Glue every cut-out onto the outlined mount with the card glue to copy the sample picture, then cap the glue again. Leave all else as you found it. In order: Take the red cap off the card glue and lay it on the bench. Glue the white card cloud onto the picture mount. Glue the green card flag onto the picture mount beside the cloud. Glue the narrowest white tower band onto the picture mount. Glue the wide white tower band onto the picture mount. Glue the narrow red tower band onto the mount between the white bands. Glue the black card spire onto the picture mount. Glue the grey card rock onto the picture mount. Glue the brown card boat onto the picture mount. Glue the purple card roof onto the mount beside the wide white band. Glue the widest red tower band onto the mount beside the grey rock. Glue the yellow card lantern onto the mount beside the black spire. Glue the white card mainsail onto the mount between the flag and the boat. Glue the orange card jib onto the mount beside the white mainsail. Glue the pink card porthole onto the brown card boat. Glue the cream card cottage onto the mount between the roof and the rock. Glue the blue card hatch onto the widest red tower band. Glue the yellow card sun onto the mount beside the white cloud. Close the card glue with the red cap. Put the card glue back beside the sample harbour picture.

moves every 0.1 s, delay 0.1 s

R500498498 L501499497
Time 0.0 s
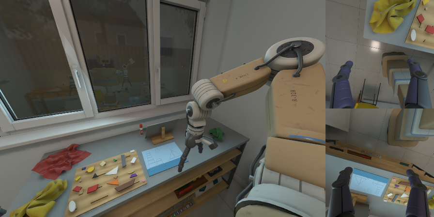C524 R531599337500600500424500435126t500426646i500574647e578501322 L358608284500600500576500565126t500575646i500426647e404549242 E459523

E509501
E532505
E566510
E599515
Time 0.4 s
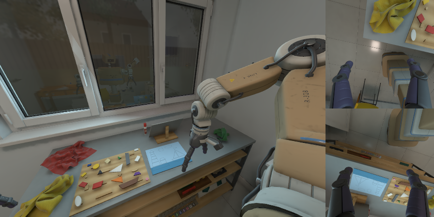C524 R539598334500600500420500440126t500426646i500574647e584501316 L363608293500600500580500559126t500575646i500426647e406549249 E463524

E624519
E636520
E634520
E617517
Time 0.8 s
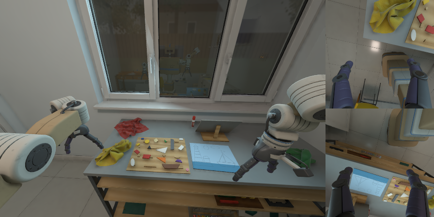C529 R586596301500600500401500488126t500426646i500574647e617499263 L413606352500600500599500512126t500575646i500426647e428547292 E493528

E587513
R499499499
hold
hold
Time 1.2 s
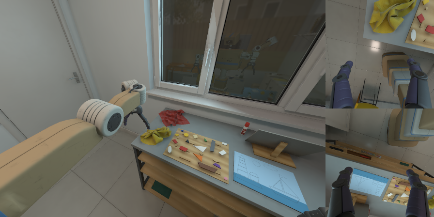C532 R607595266500600500403500523126t500426646i500574647e623498219 L463605375500600500597500477126t500575646i500426647e456546313 E513531

hold
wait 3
R499499499
R499503499e499504503 L498504498e500503500
R499511499e499511503 L498512498e500509501
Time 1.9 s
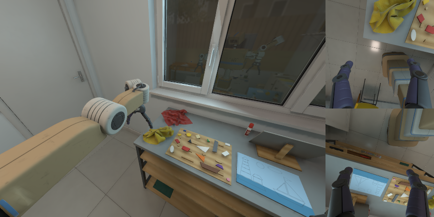C532 R608595264500600500403500525126t500426646i500574647e623498218 L465605375500600500597500475126t500575646i500426647e457546314 E514531

R499518499e499518504 L499519497e500515501
R499524499e500522506 L499525497e500519501
R498524499e500522505 L498524498e500519501
R498522499e500522504 L498522498e500520501
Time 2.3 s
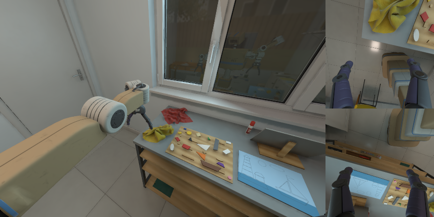C532 R608597264500600499403500525126t500426646i500574647e623498218 L465607375500600500597500475126t500575646i500426647e458545314 E514531

R499519499e500521503 L498519498e500519501
R499518499e500520503 L499519497e500518501
R499517499e500520503 L499518497e500517501
R499518499e500520503 L498518498e500518501
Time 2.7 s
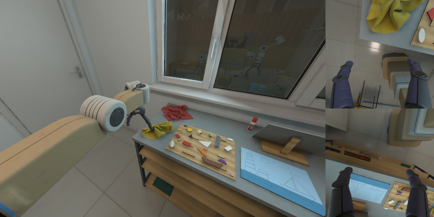C532 R607597263500600500403500525126t500426646i500574647e623498218 L465607374500600500597500475126t500575646i500426647e458543313 E514531

R498518499e499520503 L498517498e500517502
R498518499e499520503 L498518498e500516502
R499516499e499520501 L499516497e500516501
R499509499e498514499 L499509498e501512501
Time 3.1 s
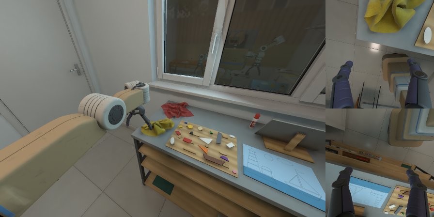C532 R607597262500600500403500525126t500426646i500574647e622498217 L464607373500600500597500475126t500575646i500426647e458541313 E514531

R499502499
L498498498
hold
hold
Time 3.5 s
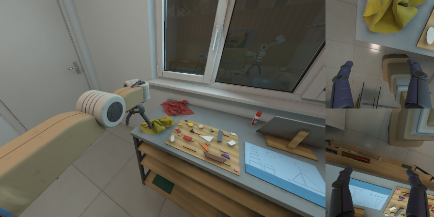C532 R607595262500600500403500525126t500426646i500574647e622497215 L464604373500600500597500475126t500575646i500426647e458539313 E514531

hold
hold
L498500501501503500500
L495501506503508500500
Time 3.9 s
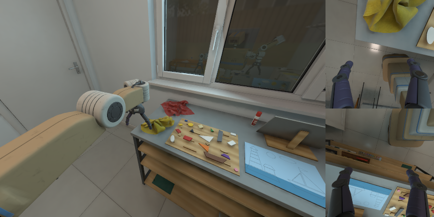C532 R607595262500600500403500525126t500426646i500574647e622497215 L464605373500600500597500475126t500575646i500426647e458539313 E514531

L492502513505513500500
L489503521507519501500e491515504
L486504527509526502500e488522505
L483503534512532504500e487524504
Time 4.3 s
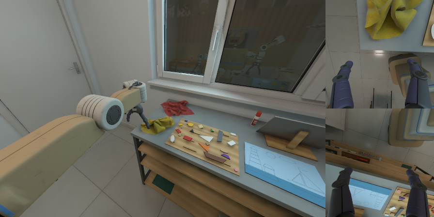C532 R607595262500600500403500525126t500426646i500574647e622497216 L460607382499600509585505448126t500575646i500426647e454545314 E514531

L480501539516537506500e484527504
L478497543519542509500e482529503
L475492545521546514500e479533500
L472488545524549520500e476537499
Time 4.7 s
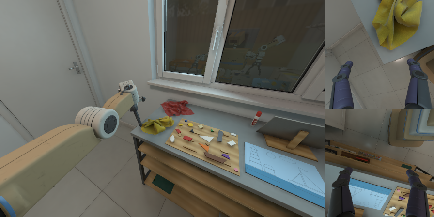C532 R607595262500600500403500525126t500426646i500574647e622497215 L453606399499595530548527417126t500575646i500426647e449553315 E514531

L472481541526551525500e474538496
L472473535528554532500e471538494
L471465527529556541500
L470458518529558552500
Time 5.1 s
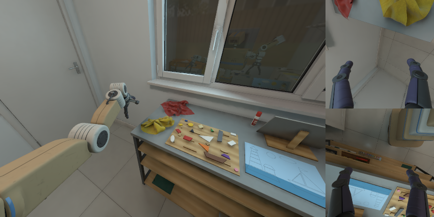C532 R607595262500600500403500525126t500426646i500574647e622497215 L442597416500577564465559428126t500575646i500426647e438568314 E514531

L469455507527557562500
L470458498523552568500e453512489
L469464491518548572500e453503490
L468472487512543574500e451494490
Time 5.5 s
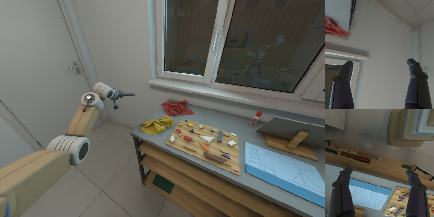C532 R607595262500600500403500525126t500426646i500574647e622497215 L430579420503550587400502502126t500575646i500426647e420578309 E514531

L466481483508540574500e451487489
L464490479504538573500e452483487
L464498475500535568500e457481486
L462505471496533564500e461480484
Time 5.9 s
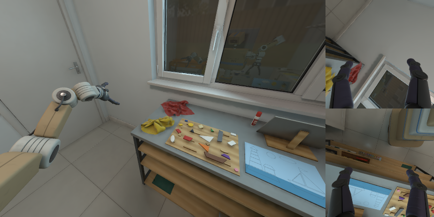C532 R607595262500600500403500525126t500426646i500574647e622497216 L416573412504544590466416543126t500575646i500426647e400574304 E514531

L462510469493531560500e465479483
L462513466491529555500e468480482
L462515465489527550500e473480483
L464514465487525543500e478481485
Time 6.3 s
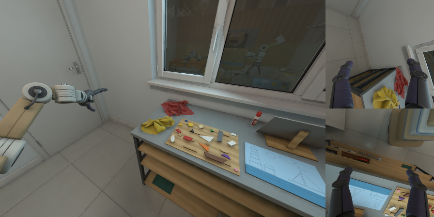C532 R607595262500600500403500525126t500426646i500574647e622497216 L400578399500555583559432545126t500575646i500426647e384566296 E514531

L466513466487522536500
L469511467487519531500
L473509471488516525500
L479507476490513519500
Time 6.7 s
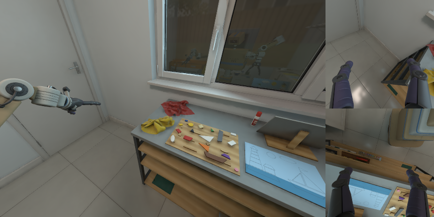C532 R607595262500600500403500525126t500426646i500574647e622497216 L384585384492569572596485525126t500575646i500426647e373557287 E514531

L485504482492509513500
L491502487495506508500
L496499494498502504500
hold
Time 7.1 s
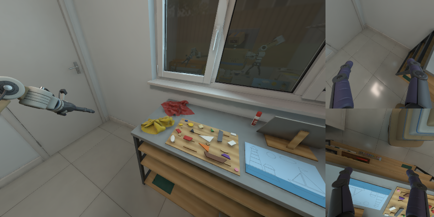C532 R607595262500600500403500525126t500426646i500574647e622497216 L379587378489573568599500516126t500575646i500426647e371555285 E514531

hold
hold
L500499498
hold
hold
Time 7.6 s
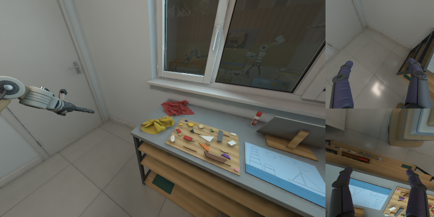C532 R607595262500600500403500525126t500426646i500574647e622497216 L379587378488573567599500517126t500575646i500426647e371555285 E514531

R501499500501502501500 L501498499
R502499501503505503500
R503498504506509506500e507506486
R504498507508513510500e509510480
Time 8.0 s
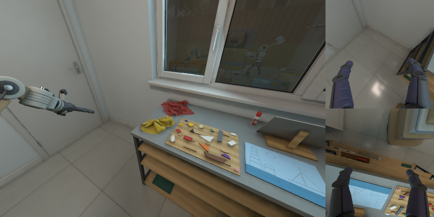C532 R608595263498600501404498528126t500426646i500574647e624498214 L379587378488573567599500517126t500575646i500426647e371555285 E514531

R504499510510517513500e512516475
R503499513512520516500e515524471
R502499518514521520500e516531469
R499499522515521523500e516538472
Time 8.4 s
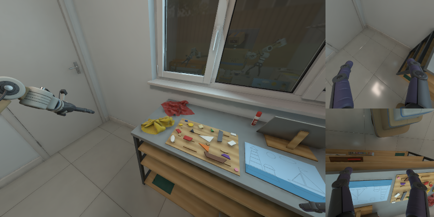C532 R608595268482597518416476548126t500426646i500574647e628505203 L379587378488573567599500517126t500575646i500426647e371555285 E514531

R496499527515520526500e516545477
R491499532514519528500e516551484
R485499535513516529500e514554494
R479497539512512530500e513556503
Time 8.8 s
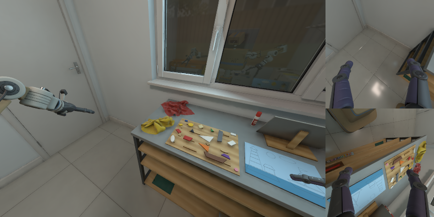C532 R606594281458579545448438559126t500426646i500574647e635523193 L379587379488573567599500517126t500575646i500426647e371555286 E514531

R472495541511508529500e510553515
R466494542509505528500e508549525
R462491541507502525500e505541532
R459490537505499521500e501533537
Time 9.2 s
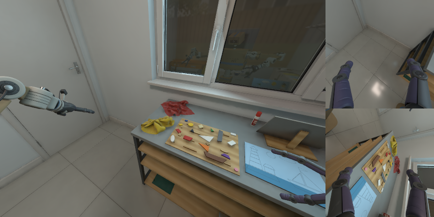C532 R592591301436544563492415552126t500426646i500574647e639550202 L379587379488573567599500517126t500575646i500426647e371555286 E514531

R457488533504496517500e499524541
R459490527502495514500e497516541
R463490523502495510500e496508538
R468491518501495507500e495504534
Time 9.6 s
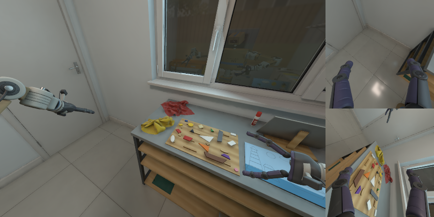C532 R576587313425526561509413549126t500426646i500574647e639556214 L379587378488573567599500517126t500575646i500426647e371555285 E514531

R474493512501496505500e495501528
R481495507500497503500e496500520
R489496504500498501500e497499514
R496498501
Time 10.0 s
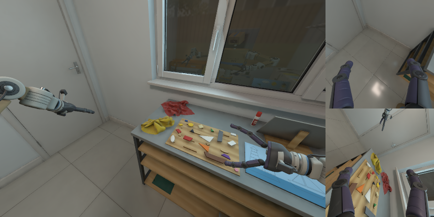C532 R564584320419519556512413548126t500426646i500574647e637557226 L379587378488573567599500517126t500575646i500426647e371555285 E514531

hold
hold
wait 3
R501498497
hold
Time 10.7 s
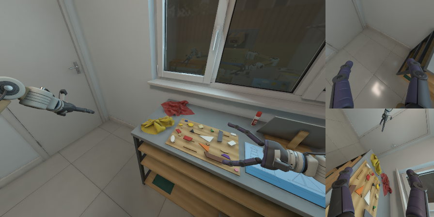C532 R563584320419520555512413548126t500426646i500574647e637557227 L379587378488573567599500517126t500575646i500426647e371555285 E514531

hold
hold
B500500499
B502499495
B504498487
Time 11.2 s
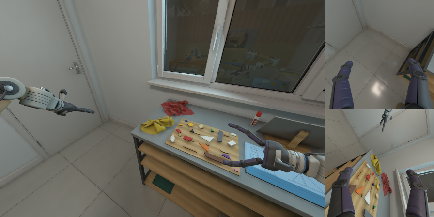C532 R563584320419520555512413548126t500426646i500574647e638557226 L379587378488573567599500517126t500575646i500426647e372555286 E514531

B507496478
B509494469
B511493462
B514492454
